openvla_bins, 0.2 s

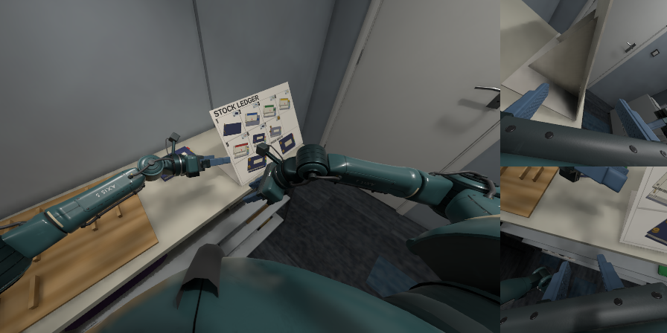R 2 76 494, -61 41 68, 31 -67 68, 44. L -112 -26 589, 80 -15 59, 60 10 -79, 110. Base. Camera 522, 0 -71 -70

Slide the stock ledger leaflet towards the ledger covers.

128 128 128 128 128 128 102 138 121 134 128 128 128 162 128 128 128
